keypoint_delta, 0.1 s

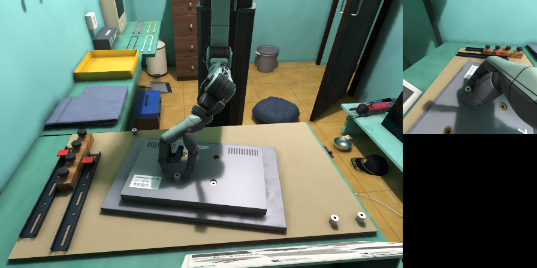R -70 520 481, 2 80 -60, -100 0 -3, 14, tips 20 33 149, 20 80 150, 8 52 85, -14 49 77. Base. Camera 595, -1 62 78, 100 1 0

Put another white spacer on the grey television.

R497491504505500501496500501t500500500i500499500m500500503r500498503 B500500500
